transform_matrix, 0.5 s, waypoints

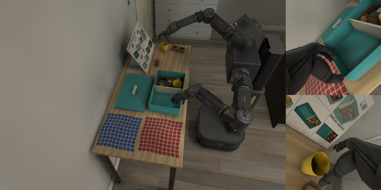R 638 -384 123, -7 -20 -98, 95 -32 0, 81, tips 13 -9 104, 20 87 105, 5 88 105, -8 34 55, -18 33 49. L 442 341 146, 0 0 -100, -99 14 0, 44, tips 13 -11 105, 20 -68 105, 6 -68 105, -9 -34 55, -18 -33 49. Base. Camera 436 1162 1229, 19 -61 -77, -98 -20 -7
right matrix: 0.310 0.948 -0.069 0.638 0.927 -0.317 -0.198 -0.384 -0.210 -0.003 -0.978 0.123; gripper: 0.081; thumb: 0.013 -0.009 0.104; index: 0.020 0.087 0.105; middle: 0.005 0.088 0.105; ring: -0.008 0.034 0.055; little: -0.018 0.033 0.049
left matrix: -0.143 -0.990 -0.001 0.442 -0.990 0.143 0.001 0.341 -0.001 0.001 -1.000 0.146; gripper: 0.044; thumb: 0.013 -0.011 0.105; index: 0.020 -0.068 0.105; middle: 0.006 -0.068 0.105; ring: -0.009 -0.034 0.055; little: -0.018 -0.033 0.049
base: 0.000 0.000 0.000

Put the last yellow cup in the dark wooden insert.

right matrix: 0.310 0.948 -0.070 0.638 0.927 -0.317 -0.198 -0.384 -0.210 -0.003 -0.978 0.083; gripper: 0.079; thumb: 0.013 -0.006 0.105; index: 0.020 0.083 0.106; middle: 0.005 0.084 0.105
left matrix: -0.142 -0.990 -0.001 0.442 -0.990 0.142 0.000 0.340 0.000 0.002 -1.000 0.146
